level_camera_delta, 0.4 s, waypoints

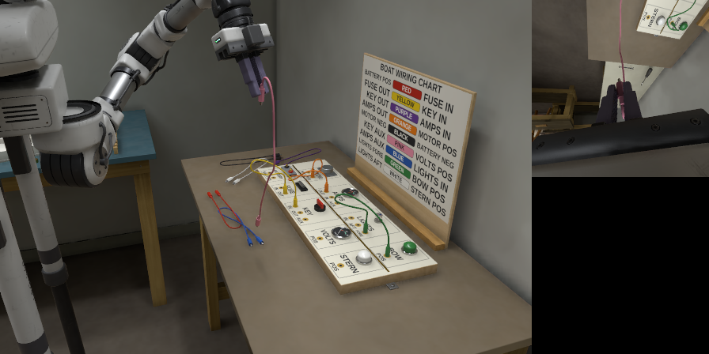R -16 235 885, 31 89 -35, 74 0 67, 11. Base. Camera 700, 0 43 90, 100 1 0

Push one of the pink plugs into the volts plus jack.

R536542387496491497489 B500500500
